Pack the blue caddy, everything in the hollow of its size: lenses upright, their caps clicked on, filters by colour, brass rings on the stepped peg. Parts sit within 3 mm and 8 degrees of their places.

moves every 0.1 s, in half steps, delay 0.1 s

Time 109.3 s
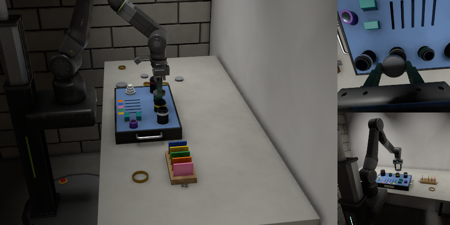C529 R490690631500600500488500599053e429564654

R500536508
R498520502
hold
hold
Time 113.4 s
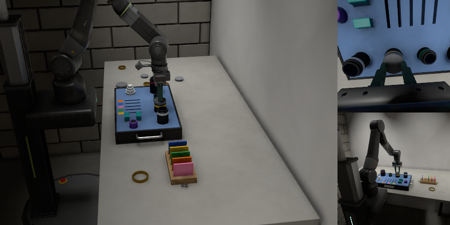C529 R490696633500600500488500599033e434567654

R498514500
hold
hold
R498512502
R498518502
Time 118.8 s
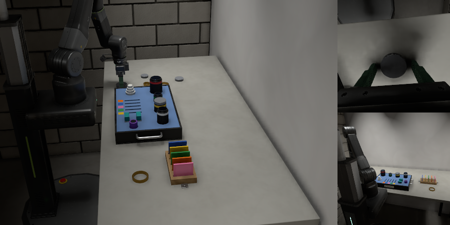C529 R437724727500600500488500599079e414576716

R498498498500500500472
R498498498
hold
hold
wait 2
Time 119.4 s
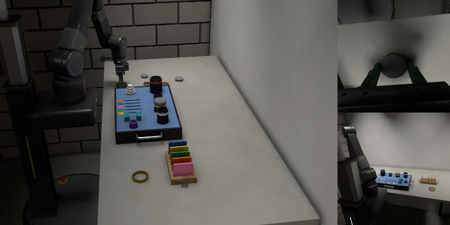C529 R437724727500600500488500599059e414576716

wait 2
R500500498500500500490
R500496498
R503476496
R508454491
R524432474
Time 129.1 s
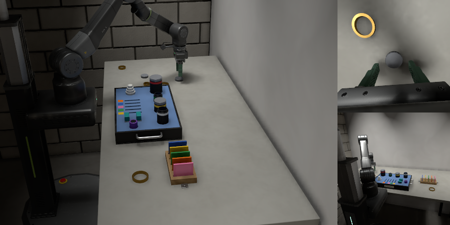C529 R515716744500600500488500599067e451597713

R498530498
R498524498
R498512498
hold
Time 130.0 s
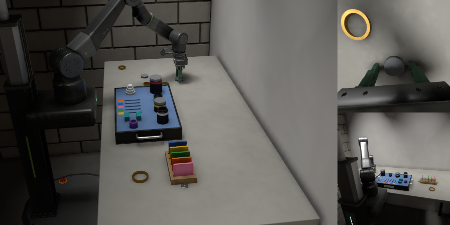C529 R515724744500600500488500599067e454601715

hold
hold
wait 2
R499476494
R497454485
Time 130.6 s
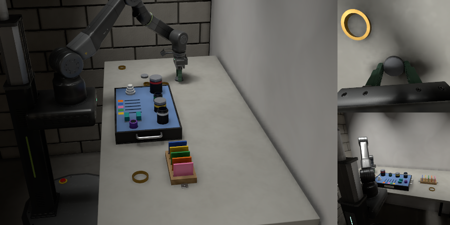C529 R515724744500600500488500599047e454601715

R492438460
R489434434
R487438414
R483450403
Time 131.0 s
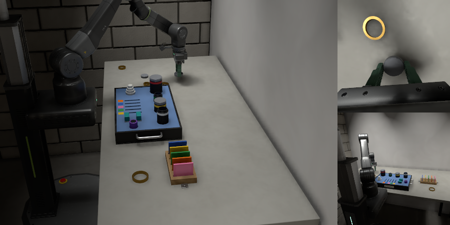C529 R513710734500600500488500599047e449588705

R482460398
R482466398
R482470396
R483472394
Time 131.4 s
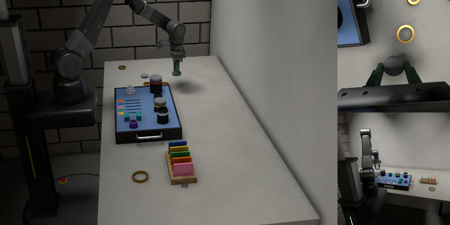C529 R510703715500600500488500599047e445581695

R483474394
R483474394
R483474394
R483474394
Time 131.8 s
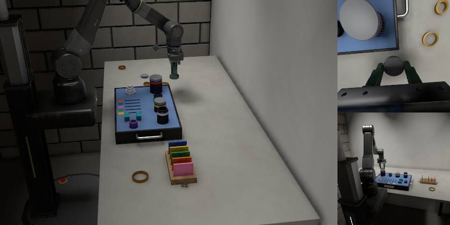C529 R507697692500600500488500599047e441573682

R483474394
R483474394
R482474396
R482474396
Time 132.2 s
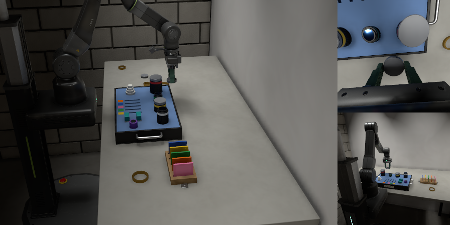C529 R503691667500600500488500599047e435568668

R480474396
R480474396
R482474396
R485476395
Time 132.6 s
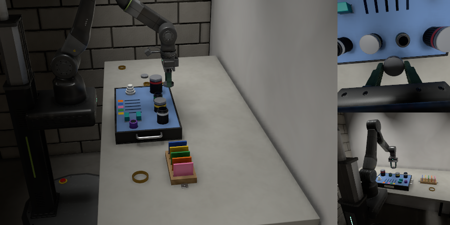C529 R499686644500600500488500599047e431565658

R483480394
R482486396
R483496403
R485508413
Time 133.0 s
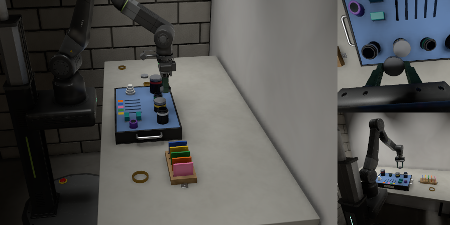C529 R496682624500600500488500599047e430565651

R487524434
R491536455
R495540476
R497534493
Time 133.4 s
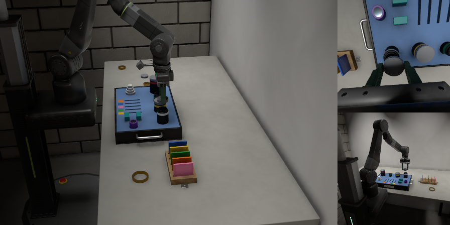C529 R493687609500600500488500599047e433567644

R498520500
R498506502
hold
hold
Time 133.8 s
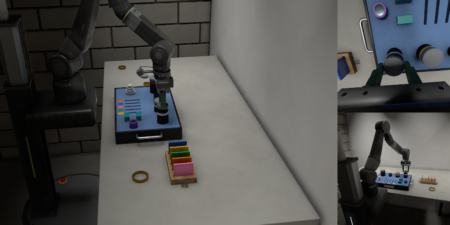C529 R493692608500600500488500599047e437569643

hold
hold
R497498504
R499498506
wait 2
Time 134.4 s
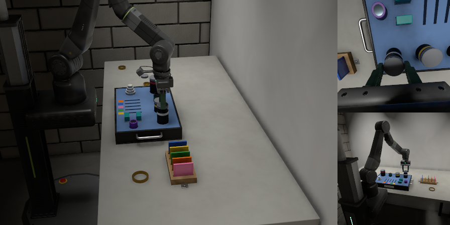C529 R493692608500600500488500599047e436569643

hold
R498506500
R498512500
R498516502
R498516502
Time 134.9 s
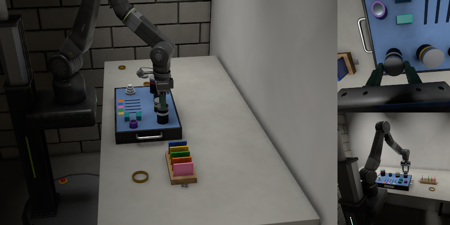C529 R494694608500600500488500599047e437570643

R498510502
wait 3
R498500502500500500510
R498500502500500500509
hold
hold
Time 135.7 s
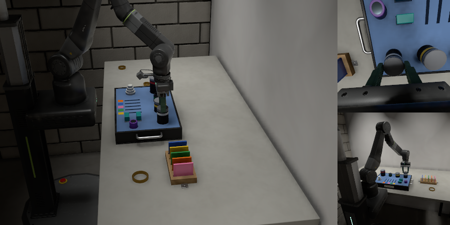C529 R493696608500600500488500599047e439570642

hold
hold
R498490500
R498478500
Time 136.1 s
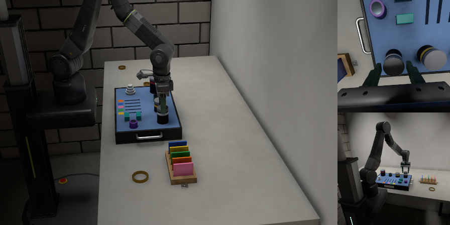C529 R493696608500600500488500599056e438570642

R498476502
R498484502
hold
hold
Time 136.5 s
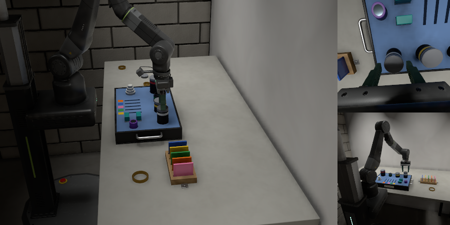C529 R493692608500600500488500599056e436569643

R498498502500500500471
hold
hold
hold
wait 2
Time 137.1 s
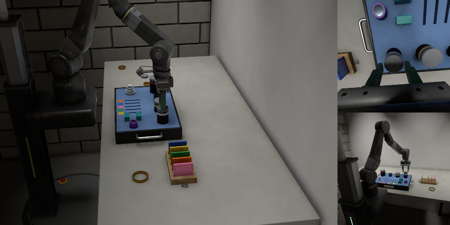C529 R493692608500600500488500599028e436569643

R498500502
R498508502
R498514502
hold
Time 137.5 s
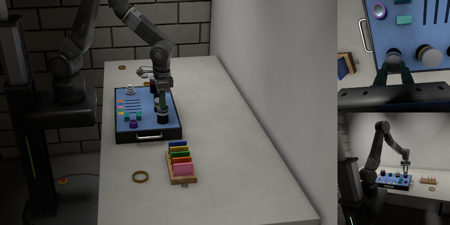C529 R493693608500600500488500599027e437569643

R498502502
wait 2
R500510500
R500518500
R498524500
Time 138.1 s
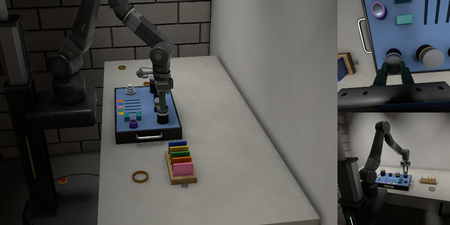C529 R493694608500600500488500599027e438570643

R500530502
hold
hold
R500510502
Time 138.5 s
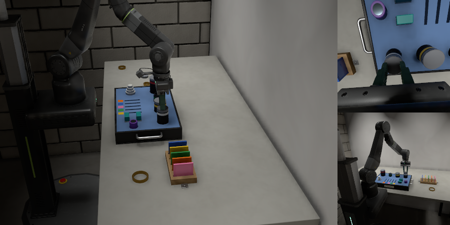C529 R493694608500600500488500599027e438570642

R499486506500500500534
R495454524
R488426549
R483434576
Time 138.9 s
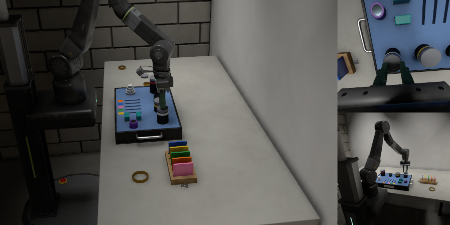C529 R493688611500600500488500599027e431566647

R481458594
R481478602
R481488604
R479496606
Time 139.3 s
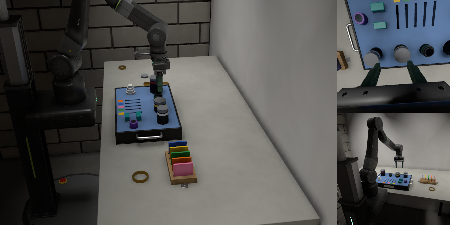C529 R490680629501600499488501599061e423562654

R479500606
R479504604
R481508604
R480510606
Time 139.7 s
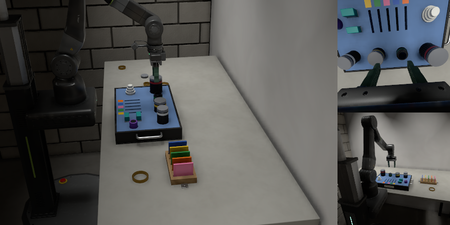C529 R485680651501600499488501599061e417560662

R480510606
R479510604
R481510604
R481510604
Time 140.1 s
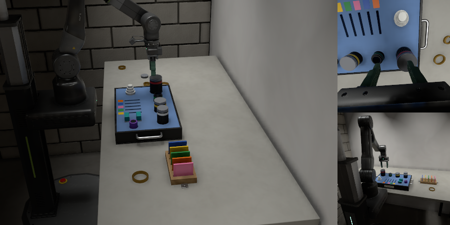C529 R481682674500600499488501599061e414559669

R481510604
R480510606
R482512607
R483514605
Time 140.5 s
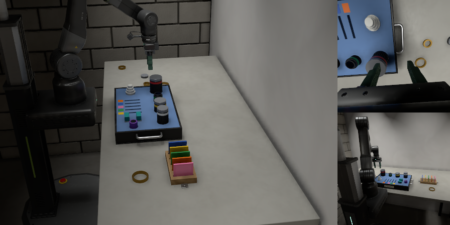C529 R477684697501600499488501599061e414561677

R481516602
R481518602
R481522602
R481528602
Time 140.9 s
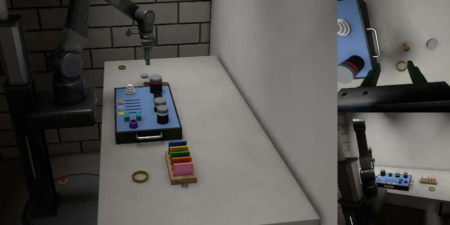C529 R472688722501600499488501599061e416565691

R482532600
R482540596
R484548591
R486562579
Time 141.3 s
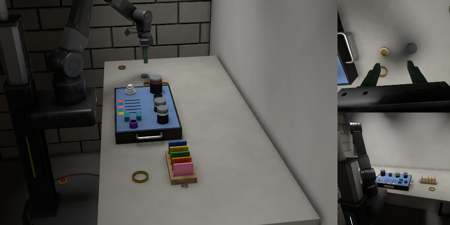C529 R469695742500600499488501599061e418570702

R489572563
R492566537
R497550516502500500500
R499526504
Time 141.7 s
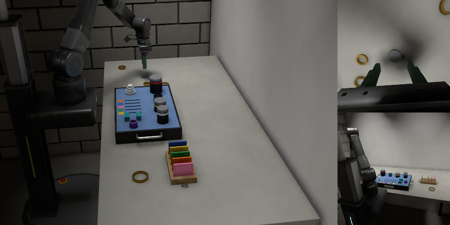C529 R466711756500600499488501599061e423581718

hold
hold
hold
hold
hold
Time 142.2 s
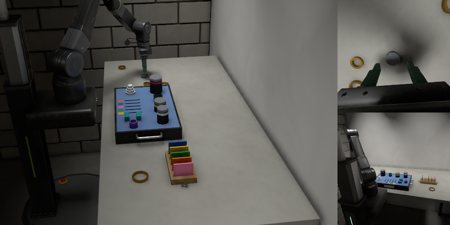C529 R467713756500600500488500599061e423581719

R499500494
hold
hold
hold
R498512498
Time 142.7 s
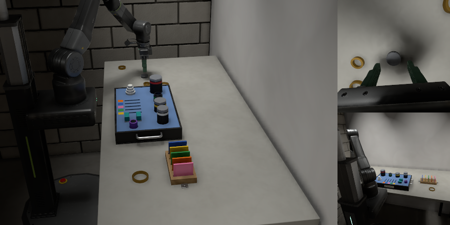C529 R467713756500600500488500599061e423581719

R496526497
R496536497
R498536498
R498532498
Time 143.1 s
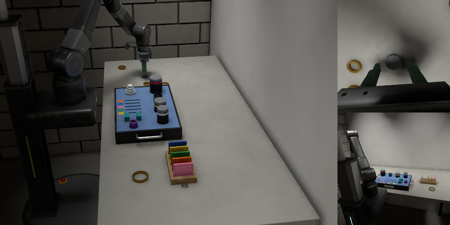C529 R466720756500600500488500599061e426585722

R498524498
R498512498
hold
hold
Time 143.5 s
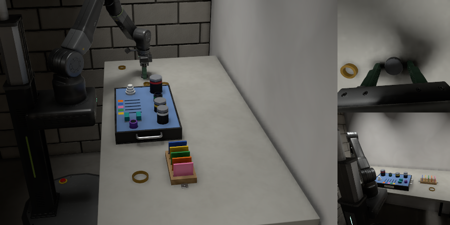C529 R466724756500600500488500599061e427587724

R498498498500500500472
hold
hold
hold
hold
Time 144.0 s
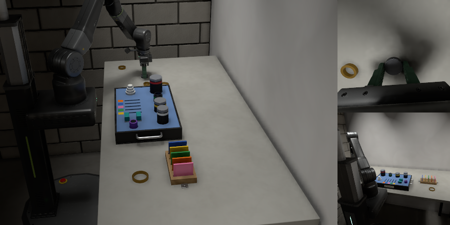C529 R466724756500600500488500599041e427587724

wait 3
R499474496
R500448492
R504422478
R508408461
R510408439
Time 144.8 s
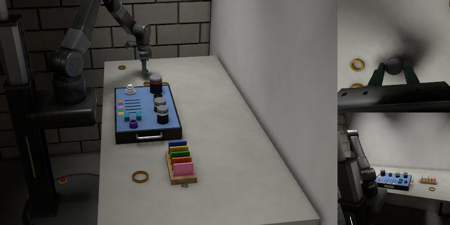C529 R467714754500600500488500599041e424581718

R514420419
R519434408
R520446402
R521456396
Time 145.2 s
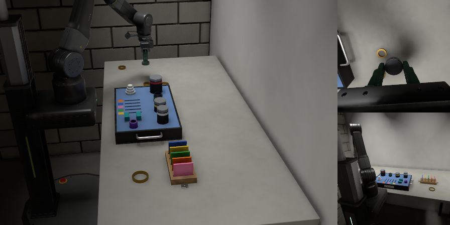C529 R471695735500600500488500599041e419567697

R522464392
R522470390
R522476390
R522480390
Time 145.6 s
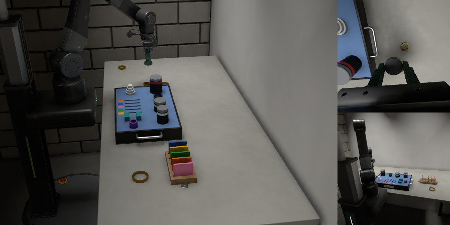C529 R475688715500600500488500599041e417563686

R523482388
R523486388
R523490388
R523496386
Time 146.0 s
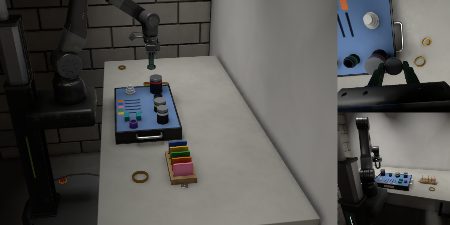C529 R480684691500600501488499599041e416561675

R523502388
R523514395
R521528406
R517544428
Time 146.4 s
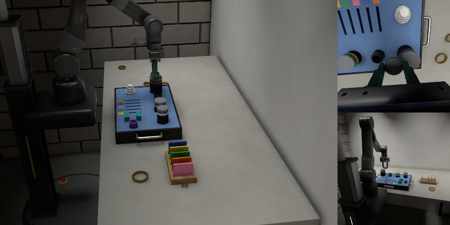C529 R485686665500600501488499599041e422561666

R512554451
R505552475
R500542492
R498522500
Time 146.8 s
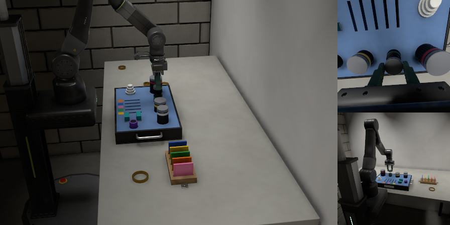C529 R487696656500600500488500599041e431565665

R498506500
hold
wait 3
R500500502
hold
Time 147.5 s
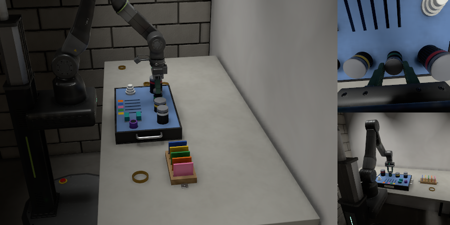C529 R487698656500600500488500599041e432566665

hold
R498498502
hold
hold
R498506500
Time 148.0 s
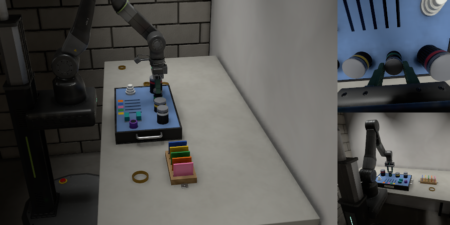C529 R487698656500600500488500599041e432566665

R498514500
R498516500
R498516500
hold
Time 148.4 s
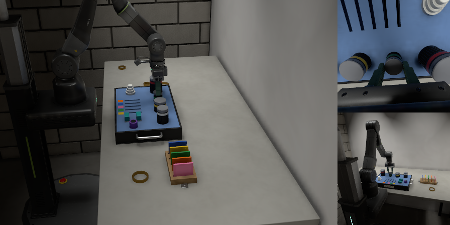C529 R487702656500600500488500599041e435567666

R498502500
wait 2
R498500500500500500510
R498500500500500500509
hold
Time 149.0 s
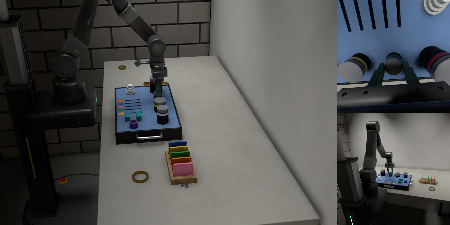C529 R487702656500600500488500599041e435567666

hold
R498496500
R498486500
R500476500
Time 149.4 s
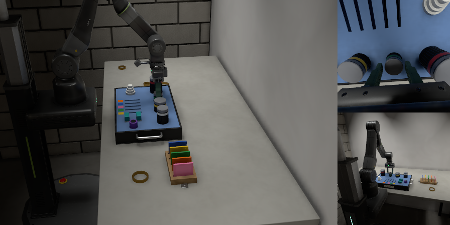C529 R487701656500600500488500599050e434567666

R500480500
R498490502
hold
R498498500
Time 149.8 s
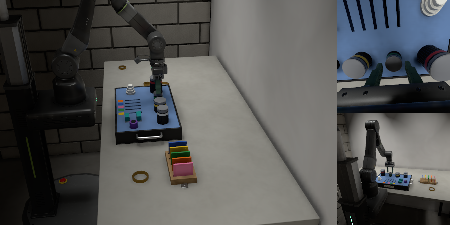C529 R487699656500600500488500599050e432566665

R498498500500500500471
hold
R500498500
hold
hold
